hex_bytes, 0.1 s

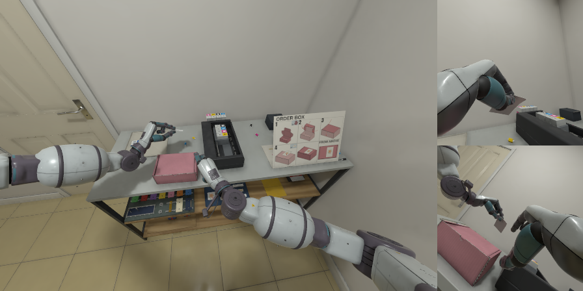R -88 549 425, -38 59 71, -32 -81 50, 53, tips 21 7 153, 21 108 155, 9 54 93. L -246 483 604, 72 36 59, 11 78 -61, 0, tips 22 -50 152, 25 -65 154, 9 -56 78. Base. Head 0 45. Camera 700, 0 70 71, 100 0 0

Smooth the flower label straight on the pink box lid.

7FF88A88386A8847778DC80080080080080080080080080084E88F7C982E82B7E0FFF800800800800800800800800800800800800800800
